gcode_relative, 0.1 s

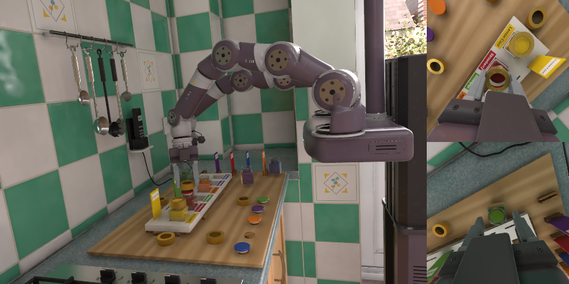R 668 -210 114, 19 -5 -98, -27 -96 -1, 64. L 533 113 129, -8 17 -98, 89 45 1, 50. Base. Camera 122 1064 443, 30 -94 -18, -95 -29 -10

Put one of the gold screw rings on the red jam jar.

T2 G91 G1 X0.3 Y0.6 Z-2.9 A0.0 B0.0 C0.0 S40.3
